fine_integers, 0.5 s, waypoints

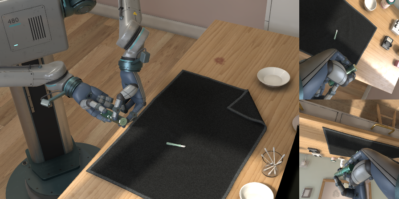R 588 98 134, 93 21 31, 16 52 -84, 14, tips 15 32 122, 24 62 122, 5 61 122, -8 29 64, -17 31 57. L 649 113 156, 38 -81 -45, -13 -53 84, 16, tips 17 -32 122, 23 -63 123, 7 -64 123, -8 -29 65, -17 -31 56. Camera 1524 -170 961, -71 30 -63, 43 90 -5
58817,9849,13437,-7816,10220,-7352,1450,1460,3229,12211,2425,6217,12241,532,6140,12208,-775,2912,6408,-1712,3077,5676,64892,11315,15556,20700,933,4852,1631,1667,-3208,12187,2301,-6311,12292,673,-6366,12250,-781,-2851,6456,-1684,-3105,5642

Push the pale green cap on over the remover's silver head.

59376,9807,13706,-7764,10215,-7396,0,1779,5785,11190,2161,5095,11950,518,4986,11753,-879,2921,6392,-1678,3056,5778,65583,11419,15604,20729,932,4715,116,1578,-5570,11186,2199,-4964,11980,516,-4942,11641,-796,-2859,6307,-1625,-3075,5787
